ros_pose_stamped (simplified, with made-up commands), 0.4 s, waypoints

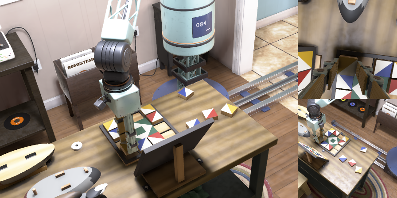R 705 -726 69, 0 0 -100, -100 1 0, 47. Camera 1565 -1041 944, -71 34 -61, 49 87 -9
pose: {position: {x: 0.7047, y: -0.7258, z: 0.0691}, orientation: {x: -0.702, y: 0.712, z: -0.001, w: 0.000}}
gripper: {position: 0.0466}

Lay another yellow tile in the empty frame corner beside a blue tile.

pose: {position: {x: 0.7052, y: -0.7254, z: 0.0604}, orientation: {x: -0.706, y: 0.709, z: 0.001, w: 0.000}}
gripper: {position: 0.0411}
